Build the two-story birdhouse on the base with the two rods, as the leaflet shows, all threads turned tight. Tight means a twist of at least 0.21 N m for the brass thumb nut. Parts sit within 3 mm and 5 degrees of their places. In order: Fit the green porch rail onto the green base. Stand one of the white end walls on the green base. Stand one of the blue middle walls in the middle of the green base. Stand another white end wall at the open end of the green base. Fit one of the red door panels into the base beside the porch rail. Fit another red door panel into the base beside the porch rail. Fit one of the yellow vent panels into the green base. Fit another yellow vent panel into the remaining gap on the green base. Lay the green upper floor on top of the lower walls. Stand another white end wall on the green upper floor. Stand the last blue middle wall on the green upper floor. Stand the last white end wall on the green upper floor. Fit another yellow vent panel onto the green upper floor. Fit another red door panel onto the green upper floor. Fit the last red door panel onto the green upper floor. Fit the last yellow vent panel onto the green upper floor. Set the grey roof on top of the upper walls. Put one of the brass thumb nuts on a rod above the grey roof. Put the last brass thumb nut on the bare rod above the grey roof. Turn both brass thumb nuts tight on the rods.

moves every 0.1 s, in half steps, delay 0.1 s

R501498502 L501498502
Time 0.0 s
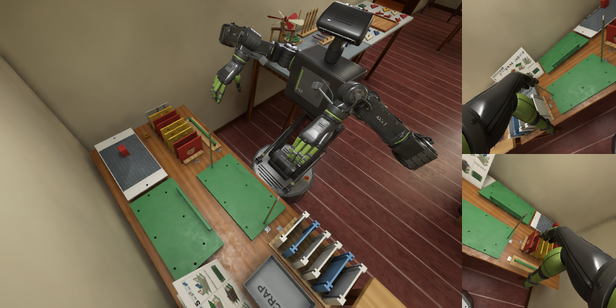C555 R502645429500600501421501439096t515488623i521606624m504606625r487607622l472604602e502624514 L566642357500600500579500561096t515512623i521394624m504394625r487393622l472396602e649628346

R501494502 L501494502
R502482501e500484500 L501482502e500484500
R502466501e500468500 L503466503e500468500
R501452502e500458500 L503452503e498458501
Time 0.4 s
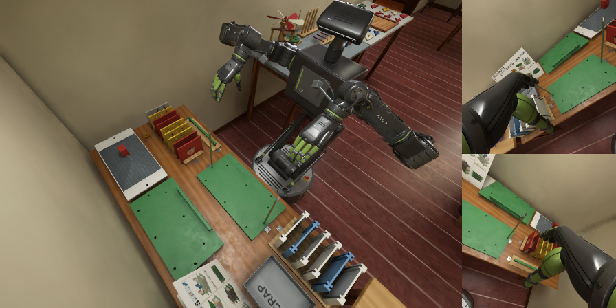C555 R502643429501600501421501439096t515488623i521606624m504606625r487607622l472604602e502623514 L566639357500600500579500561096t515512623i521394624m504394625r487393622l472396602e649627346

R501448504e501456498 L501448502e496456501
R501452504e499458498 L501450502e496458501
R501458502e499460498 L501458502e500460500
R502462501e500462500 L501462502e500462500
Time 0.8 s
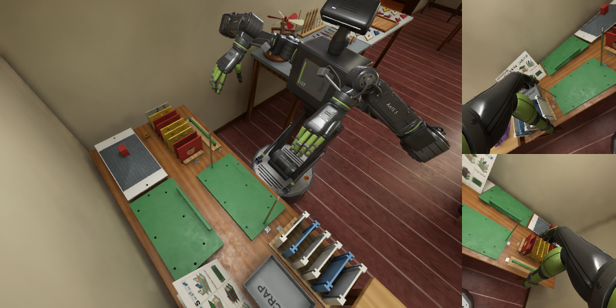C555 R502633429500600501421501439096t515488623i521606624m504606625r487607622l472604602e502613514 L566630357500600500579500561096t515512623i521394624m504394625r487393622l472396602e648617346

R502462501e500464500 L502462501e500464500
R502462501e500464500 L503462503e500464500
R501462502e500466500 L503462503e500464500
R501466504e498468501 L501464502e498466499
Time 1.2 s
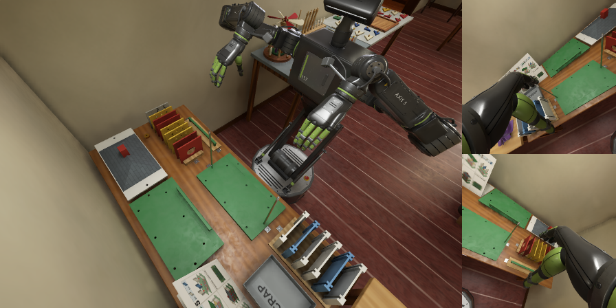C555 R502625429500600501421501439096t515488623i521606624m504606625r487607622l472604602e502605514 L566622357500600500579500561096t515512623i521394624m504394625r487393622l472396602e648609346

R501468504e498466501 L501466502e499466498
R501474502e499470502 L501474504e504468499
hold
hold
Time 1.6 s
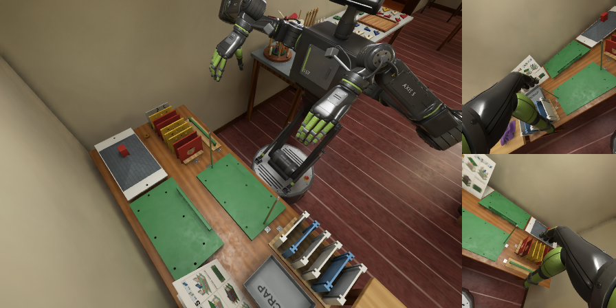C555 R502618429500600501421501439096t515488623i521606624m504606625r487607622l472604602e502598514 L566615357500600500579500561096t515512623i521394624m504394625r487393622l472396602e649602346

L502498501
hold
hold
hold
B506501501
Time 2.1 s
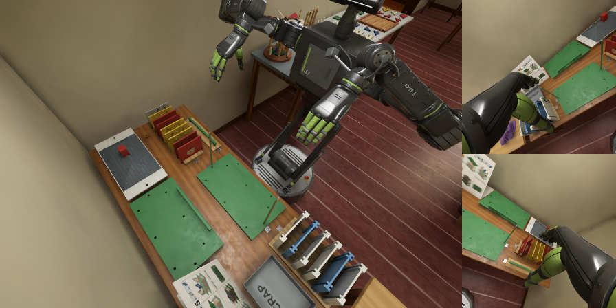C555 R502619429500600501421501439096t515488623i521606624m504606625r487607622l472604602e502598514 L566615357500600500579500561096t515512623i521394624m504394625r487393622l472396602e649601346

B517504503
B529507505
R494502491 B538509507
B545511508
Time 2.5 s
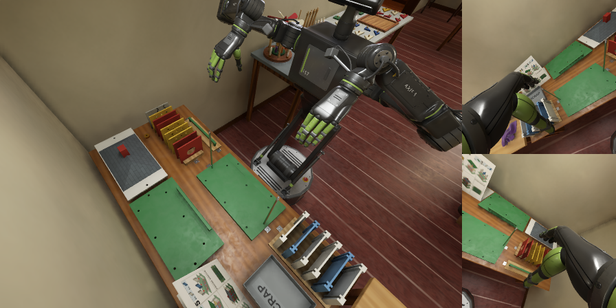C555 R501618426500600500421500439096t515488623i521606624m504606625r487607622l472604602e497598508 L564614354499600499579501562096t515512623i521394624m504394625r487393622l472396602e645601341

B549512508
B549512508
B544511508
B537509507
